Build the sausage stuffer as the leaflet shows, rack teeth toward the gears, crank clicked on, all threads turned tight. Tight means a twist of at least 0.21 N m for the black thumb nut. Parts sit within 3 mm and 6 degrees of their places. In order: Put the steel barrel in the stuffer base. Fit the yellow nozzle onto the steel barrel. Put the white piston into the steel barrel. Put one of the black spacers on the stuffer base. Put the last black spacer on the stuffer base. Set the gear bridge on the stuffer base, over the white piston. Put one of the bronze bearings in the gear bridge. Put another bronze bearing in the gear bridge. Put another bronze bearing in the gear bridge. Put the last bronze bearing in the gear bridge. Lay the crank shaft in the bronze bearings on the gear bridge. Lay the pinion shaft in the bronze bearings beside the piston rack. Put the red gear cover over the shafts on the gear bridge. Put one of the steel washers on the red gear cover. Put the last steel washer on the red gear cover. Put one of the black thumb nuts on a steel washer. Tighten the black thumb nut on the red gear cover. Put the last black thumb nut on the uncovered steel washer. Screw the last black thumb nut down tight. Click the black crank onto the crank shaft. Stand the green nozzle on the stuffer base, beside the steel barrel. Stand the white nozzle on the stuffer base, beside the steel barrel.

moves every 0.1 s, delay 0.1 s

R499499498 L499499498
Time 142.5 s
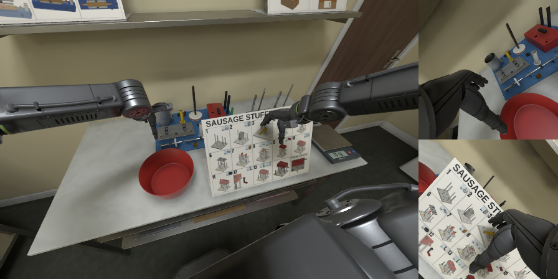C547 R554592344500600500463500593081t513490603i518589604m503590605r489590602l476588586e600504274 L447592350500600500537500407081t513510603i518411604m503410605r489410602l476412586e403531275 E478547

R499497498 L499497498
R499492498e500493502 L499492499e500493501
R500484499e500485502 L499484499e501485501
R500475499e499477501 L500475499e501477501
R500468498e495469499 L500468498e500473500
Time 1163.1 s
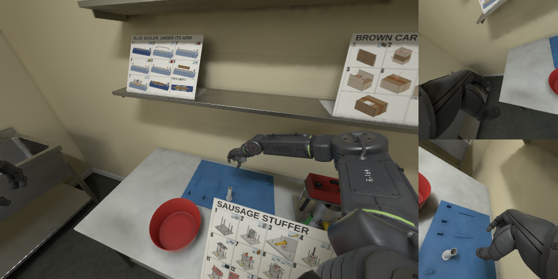C535 R530637387500600499435501576025t513513605i513566605m505537562r492534555l482532550e589559318 L390570300500600500543499410036t513485604i520436606m505436605r492466555l482467550e373545210 E475535

R497571495
R497570495
R497563495e476538506
R498552495e480536503
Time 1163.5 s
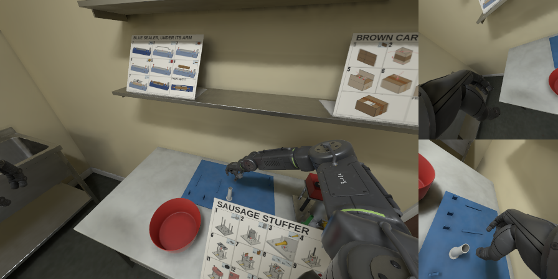C535 R529660385500600499435501576026t513513605i513566605m505537562r492534555l482532550e582569322 L390570300500600499543499410036t513485604i520436606m505436605r492466555l482467550e373545210 E475535

R499534497e487526500
Re493514499
hold
hold
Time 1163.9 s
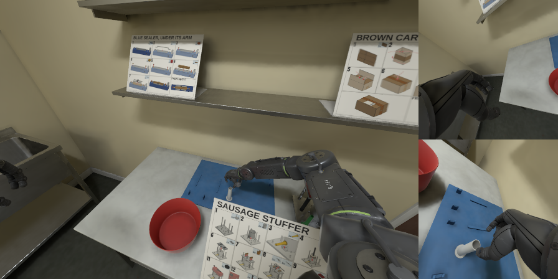C535 R529671385500600499435501576025t513513605i513566605m505537562r492534555l482532550e578578323 L390570300500600499543499410036t513485604i520436606m505436605r492466555l482467550e373545210 E475535

R500500498501500500500
hold
hold
hold
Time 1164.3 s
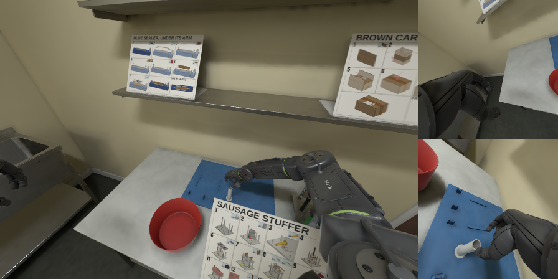C535 R529672385500600500435500576025t513513605i513566605m505537562r492534555l482532550e577578323 L390570300500600499543499410036t513485604i520436606m505436605r492466555l482467550e373545210 E475535

hold
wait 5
R503511498
R504523497
R504531496
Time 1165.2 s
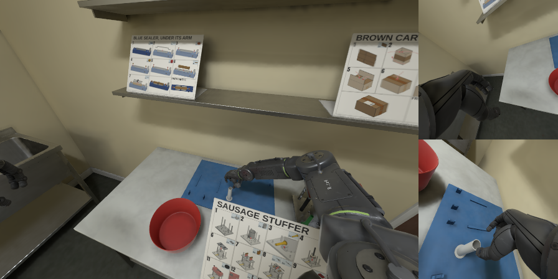C535 R529672385500600500435500576025t513513605i513566605m505537562r492534555l482532550e577579323 L390570300500600499543499410036t513485604i520436606m505436605r492466555l482467550e373545210 E475535

R503529497
R502520498
hold
hold
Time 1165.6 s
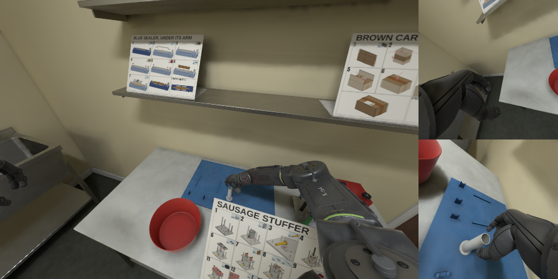C535 R530681384500600500434500576025t513513605i513566605m505537562r492534555l482532550e575587321 L390570300500600499543499410036t513485604i520436606m505436605r492466555l482467550e373545210 E475535

hold
hold
Rt500504500i500497500
Rt500506500i500495500
Rt500506500
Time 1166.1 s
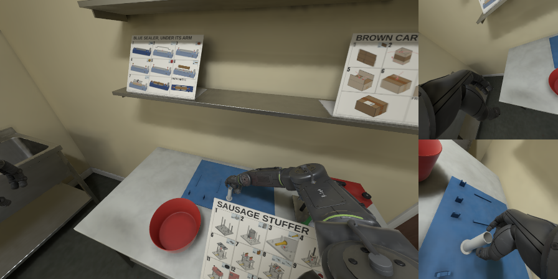C535 R530682384500600500435500576025t513514605i513565605m505537562r492534555l482532550e574589320 L390570300500600500543499410036t513485604i520436606m505436605r492466555l482467550e373545210 E475535

Rt500505500i500495500
Rt500504500i500495500
Rt500504500i500495500
Rt500505500i500495500
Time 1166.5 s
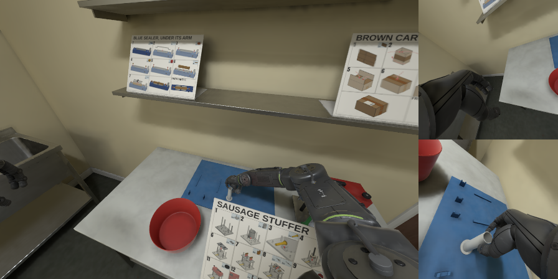C535 R530682384500600500435500576015t513520605i513559605m505537562r492534555l482532550e574589320 L390570300500600499543499410036t513485604i520436606m505436605r492466555l482467550e373545210 E475535

Ri500495500
Rt500502500i500497500
Rt500505498i500495498
Rt501511497i502489497m500500497r500500498l500501498
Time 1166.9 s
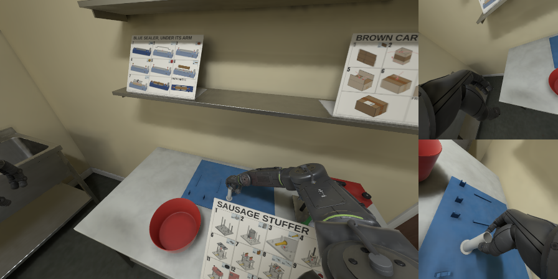C535 R530682384500600500435500576010t513523605i513556606m505537562r492534555l482532550e574588320 L390570300500600499543499410036t513485604i520436606m505436605r492466555l482467550e373545210 E475535

Rt501515495i502486495l501500498
Rr500500498l501500498
Rt501515495i502486495m500500497r500500498l501500498
R500499498i502486496r500500498
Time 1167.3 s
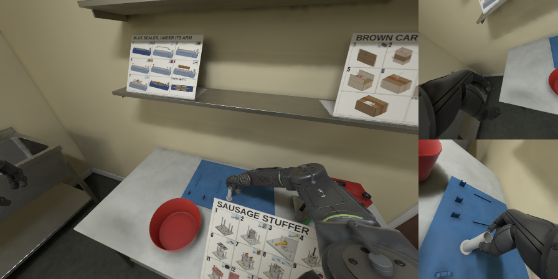C535 R530682384500600500435500576008t513525604i513555605m505537559r492534553l483533548e574589320 L390570300500600499543499410036t513485604i520436606m505436605r492466555l482467550e373545210 E475535

Rt501514496m500500497r500500498l500500498
hold
Rm500500498r500500498l500500498
hold
R500495499m500500498r500500498
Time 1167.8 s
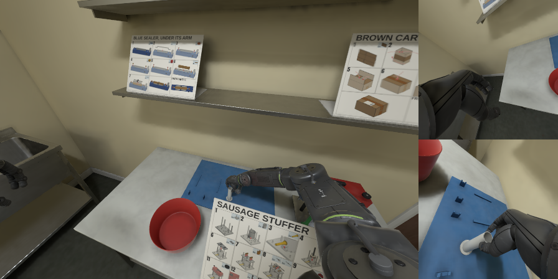C535 R530682384500600500435500576008t513525604i513555605m505537555r492534550l482533545e574588320 L390570300500600499543499410036t513485604i520436606m505436605r492466555l482467550e373545210 E475535

R500487499
R500479499
R500474498m500501499r500501498l500501499
R500477498
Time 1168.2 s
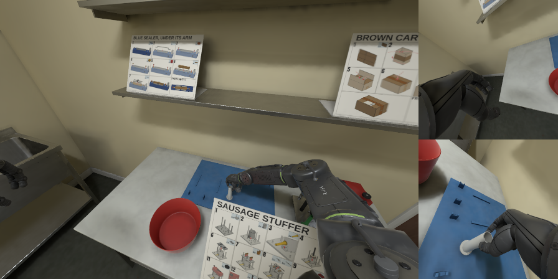C535 R530679384500600500435500576008t513525604i513555605m505537554r492534549l482533544e575585321 L390570300500600499543499410036t513485604i520436606m505436605r492466555l482467550e373545210 E475535

Re502485504
hold
Rr499501499l500501500
R500498498
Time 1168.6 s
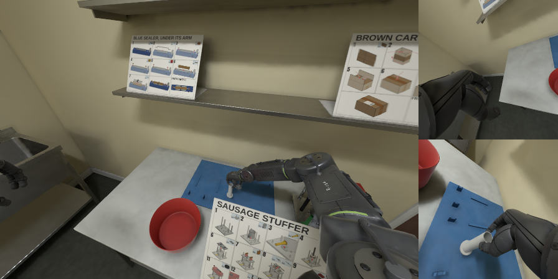C535 R530674384500600500435500576009t513525604i513555605m505538553r492535547l482534543e577580322 L390570300500600500543499410036t513485604i520436606m505436605r492466555l482467550e373545210 E475535

hold
R500498498
hold
hold
hold
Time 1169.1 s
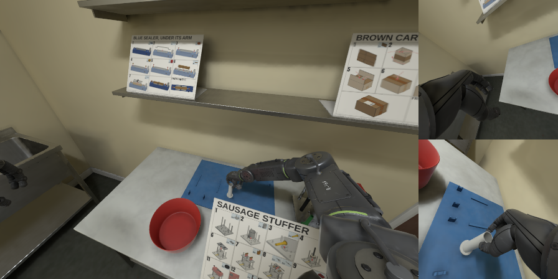C535 R530674384500600500435500576009t513525604i513555605m505538553r491536547l482535543e577579323 L390570300500600499543499410036t513485604i520436606m505436605r492466555l482467550e373545210 E475535

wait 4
R500489495500504500500e504490501
R501478492499508500500e514486497
R502464488500513500500
R504451486500518500500
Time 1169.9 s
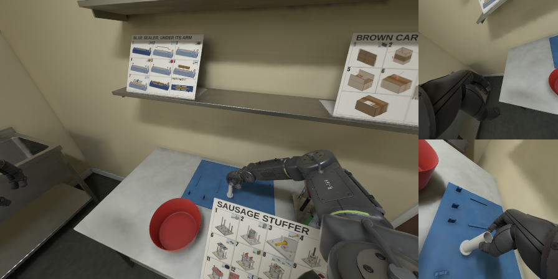C535 R530671383500600500437501578009t513525604i513555605m505538553r491536547l482535543e579577322 L390570300500600499543499410036t513485604i520436606m505436605r492466555l482467550e373545210 E475535

R505443485502521500500
R506438486502522500500
R505438485501522500500
R505438485501523500500
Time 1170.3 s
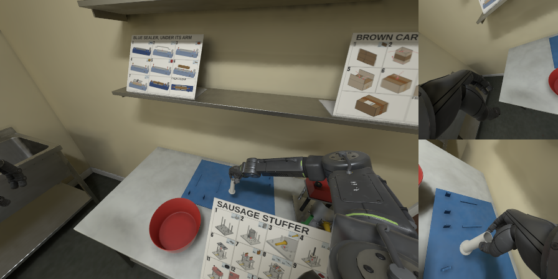C535 R531655379500600500455500589009t513525604i513555605m505538553r491536547l482535543e591572316 L390570300500600499543499410036t513485604i520436606m505436605r492466555l482467550e373545210 E475535

R505439483500523500500
R505439483500522499500
R505445484500520499500e511483492
R504454486499517499500
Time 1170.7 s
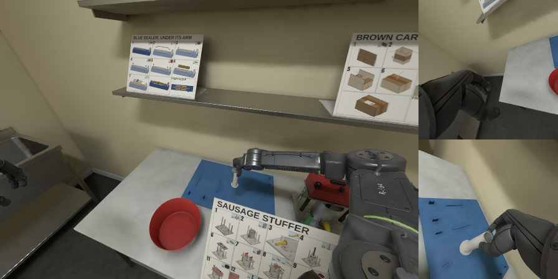C535 R533635374500600501479499598009t513525604i513555605m505538553r491536547l482535543e598567311 L390570300500600499543499410036t513485604i520436606m505436605r492466555l482467550e373545210 E475535

R503469490499511500500
R502483494499506500500
hold
hold
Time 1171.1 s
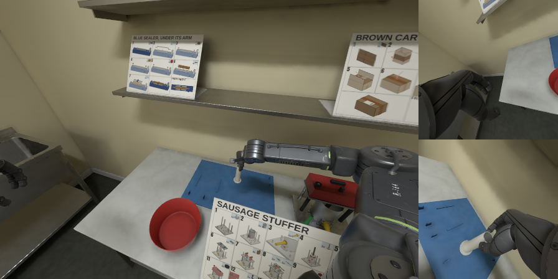C535 R534623371501600501493499600009t513525604i513555605m505538553r491536547l482535543e600563309 L390570300500600499543499410036t513485604i520436606m505436605r492466555l482467550e373545211 E475535

hold
hold
B498499497
B490494484
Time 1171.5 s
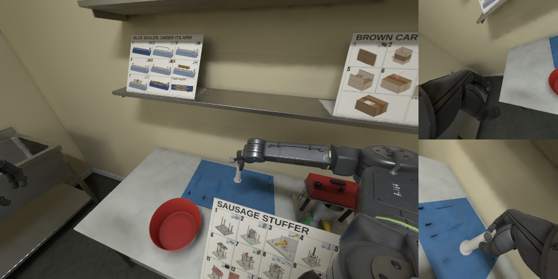C535 R534623371501600501494499600009t513525604i513555605m505538553r491536547l482535543e600563309 L390570300500600499543499410036t513485604i520436606m505436605r492466555l482467550e373545210 E475535

B479488467
B471484453
B468483450
B472485457
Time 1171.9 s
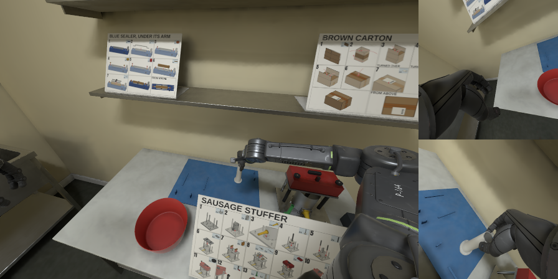C535 R535623370501600501494499600009t513525604i513555605m505538553r491536547l482535543e598563311 L391570299501600499543499410036t513485604i520436606m505436605r492466555l482467550e373545207 E475535

B482491472
B493495485
B494491482
B489482466
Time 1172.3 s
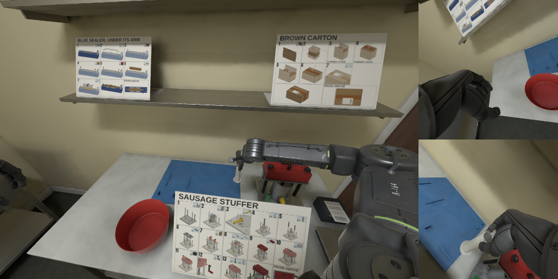C535 R532623372500600501494499600009t513525604i513555605m505538553r491536547l482535543e596563312 L389570301500600500543500410036t513485604i520436606m505436605r492466555l482467550e370545211 E474535

B484474452
B482472449
B484476457
Rt500514496i503485495 B490485474
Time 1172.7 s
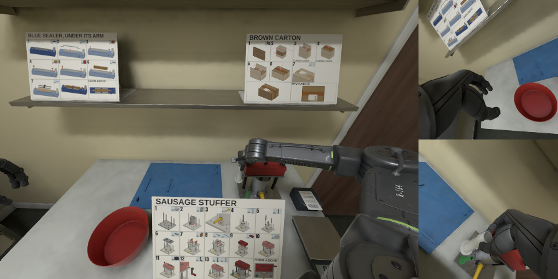C535 R535623370500600501494499600009t513525604i513555605m505538553r491536547l482535543e597563309 L391570300500600499543499410036t513485604i520436606m505436605r492466555l482467550e371544208 E475535

B496492486
B497489481
B494479465
B490470452
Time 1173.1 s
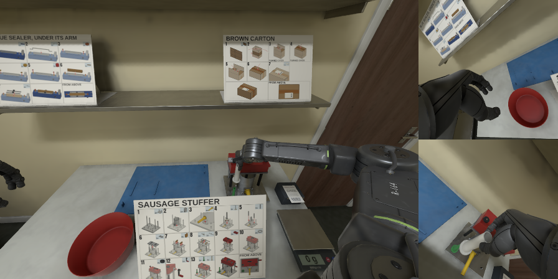C535 R534622371502600501494499600009t512525604i514554605m505538553r491536547l482535543e600563312 L390571300501600500543499410036t513485604i520436606m505436605r492466555l482467550e375545209 E475535

R519503501 B489468450
B492473459
B495484476
Rt503514496
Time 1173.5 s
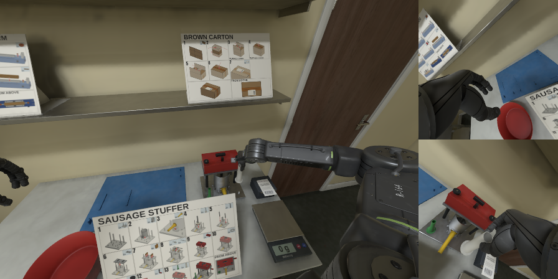C535 R533624370499600501494499600009t511525604i514554605m505538553r491536547l482535543e593563307 L390568300499600499543500410036t513485604i520436606m505436605r492466555l482467550e367544208 E474535

hold
hold
hold
hold
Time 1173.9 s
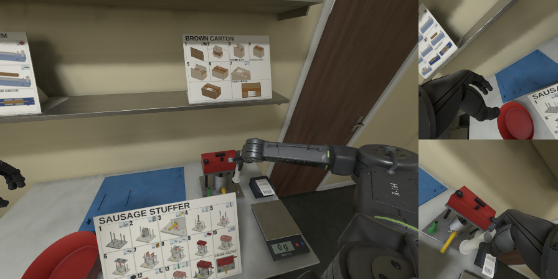C535 R534622371502600501494499600009t512524604i514554605m505538553r491536547l482535543e603563311 L390571300502600500543499410036t513485604i520436606m505436605r492466555l482467550e377545211 E475535

hold
hold
hold
hold
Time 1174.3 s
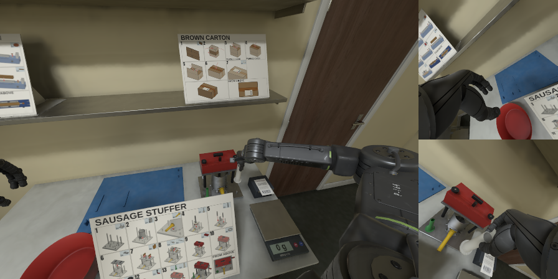C535 R533623371500600501494499600009t512524604i514554605m505538553r491536547l482535543e598563309 L390569300500600499543500410036t513485604i520436606m505436605r492466555l482467550e371545210 E474535

hold
hold
hold
R503502500
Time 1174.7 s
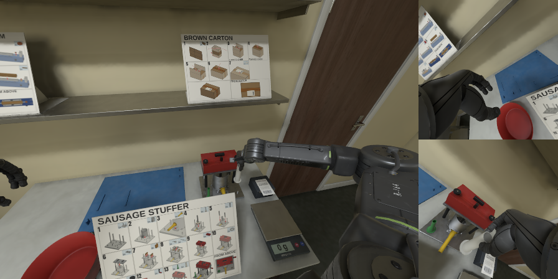C535 R534623371501600501494499600009t512524604i514554605m505538553r491536547l482535543e600563309 L390570300501600499543499410036t513485604i520436606m505436605r492466555l482467550e374545210 E475535

R504511504500504500500t503514496i501486495
R504522508500508500500
R506536514500514500500
R509547519501518500500
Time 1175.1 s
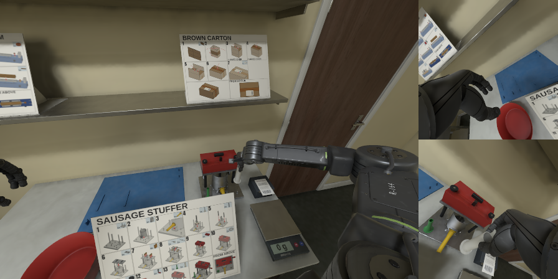C535 R535627373501600501499499600009t514524604i513554605m505538553r491536547l482535543e598564310 L390570300500600500543499410036t513485604i520436606m505436605r492466555l482467550e373545211 E475535

R511554522501520500500
R512557523501521500500
R513558523501522500500e468523520
R512558523501522499500
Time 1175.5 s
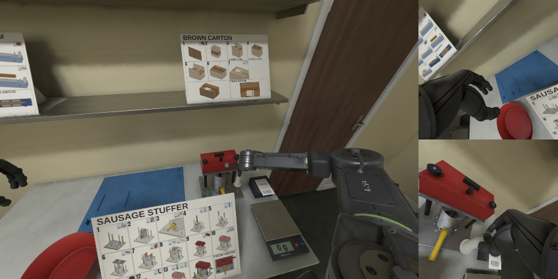C535 R538644380501600500521500598009t514524604i513554605m505538553r491536547l482535543e592570315 L390570300500600499543499410036t513485604i520436606m505436605r492466555l482467550e373545210 E475535

R512558523501522499500
R511556523502521499500
R510551520502519500500
R509542516502516500500t500515496
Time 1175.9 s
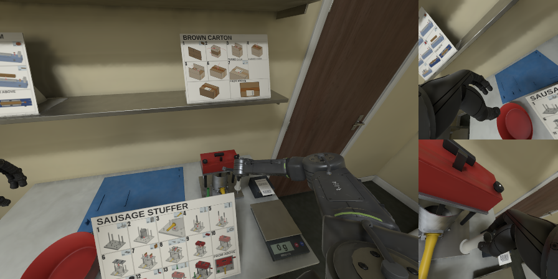C535 R542663388501600500543499590009t514524604i513554605m505538553r491536547l482535543e580578321 L390570300500600500543499410036t513485604i520436606m505436605r492466555l482467550e373545210 E475535

R506527510
R504513504
hold
hold
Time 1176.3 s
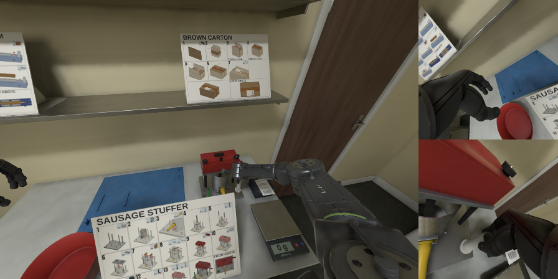C535 R544672391501600501553499585009t514524605i513554605m505538553r491536547l482535543e572586322 L390570300500600499543499410036t513485604i520436606m505436605r492466555l482467550e373545210 E475535

hold
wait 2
R500499499500501500500
R500499500
Rt499515495
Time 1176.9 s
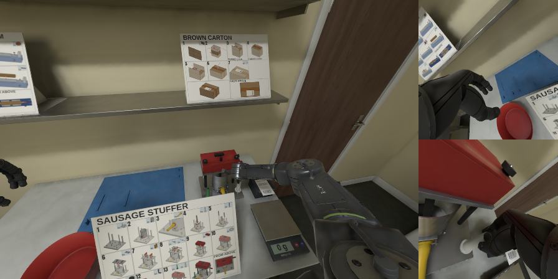C535 R544672392501600501553498584009t514524605i513554605m505538553r491536547l482535543e572586323 L390570300500600499543499410036t513485604i520436606m505436605r492466555l482467550e373545210 E475535

hold
hold
hold
hold
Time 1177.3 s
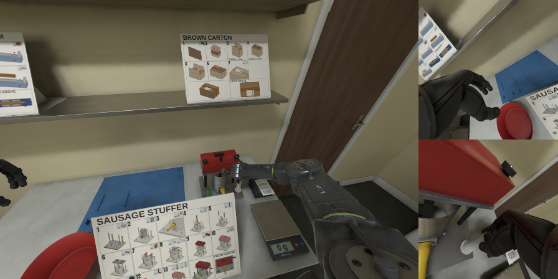C535 R544672392501600501554498584009t512524604i513554605m505538553r491536547l482535543e571586323 L390570300500600499543499410036t513485604i520436606m505436605r492466555l482467550e373545210 E475535

hold
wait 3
R500500498
R499501497
R499502497
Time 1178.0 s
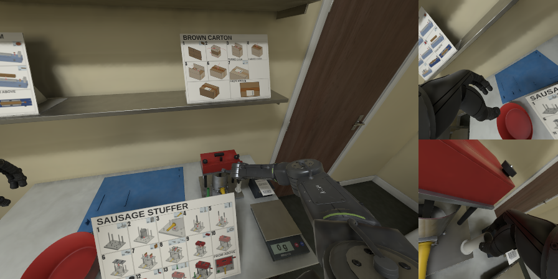C535 R544672392501600501554498584009t512524604i513554605m505538553r491536547l482535543e571586323 L390570300500600499543499410036t513485604i520436606m505436605r492466555l482467550e373545210 E475535

R499504497
R499505497t502515496
R500506498
R500506498
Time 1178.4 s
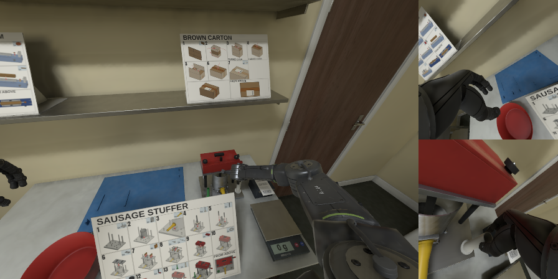C535 R543674391501600501554498584009t512524604i513554605m505538553r491536547l482535543e571587323 L390570300500600499543499410036t513485604i520436606m505436605r492466555l482467550e373545210 E475535

R500506499
R500506499
R500506499
R501506499
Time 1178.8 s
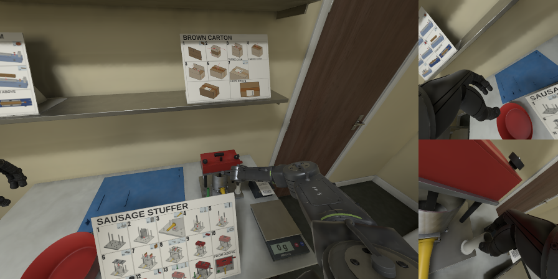C535 R543676391501600501554498584009t512524605i513554605m505538553r491536547l482535543e570588322 L390570300500600499543499410036t513485604i520436606m505436605r492466555l482467550e373545210 E475535

R501506499
R501507499
R500507498
R500506499
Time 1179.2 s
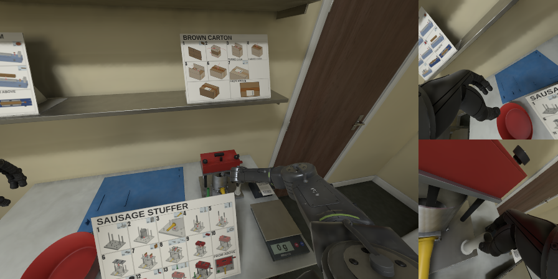C535 R543679391501600501554498584009t512524605i513554605m505538553r491536547l482535543e568590322 L390570300500600499543499410036t513485604i520436606m505436605r492466555l482467550e373545210 E475535

R500504499
hold
R500499499
hold
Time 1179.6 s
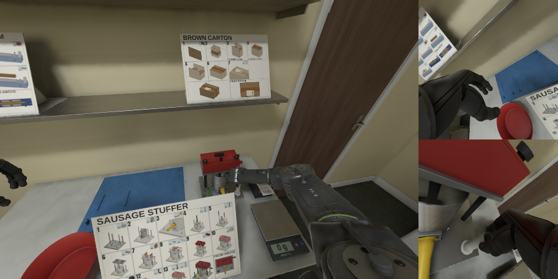C535 R543680391501600501554498584009t512525605i513554605m505538553r491536547l482535543e567591322 L390570300500600500543499410036t513485604i520436606m505436605r492466555l482467550e373545210 E475535

hold
hold
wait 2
Rt502513496i502488496
Rt501505499i501495499
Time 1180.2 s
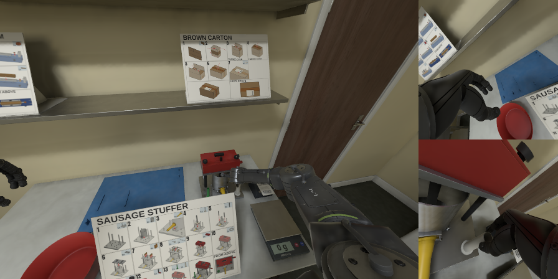C535 R543680391501600501554498584009t512525605i513554605m505538553r491536547l482535543e568591322 L390570300500600499543499410036t513485604i520436606m505436605r492466555l482467550e373545210 E475535

Rt500499500i500501500
Ri500501500
Rt500498500i500501500
Rt500498500i500502500
Rt500495500i500504500r500500501
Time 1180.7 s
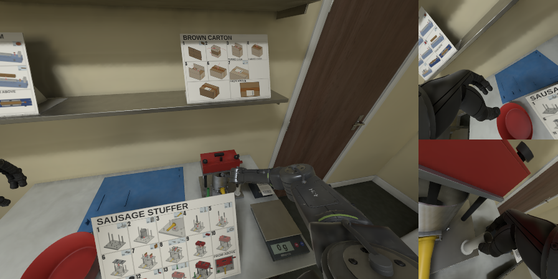C535 R543680391501600501554498584012t512522605i513557605m505538553r491536547l482535543e567591322 L390570300500600499543499410036t513485604i520436606m505436605r492466555l482467550e373545210 E475535

Rt500492500i500507500m500499504r500498502l500499503
Rt500494500i500505500m500500505r500498505
Rm500500505r500499503l501498503
Rm500500505r500500502l501499504
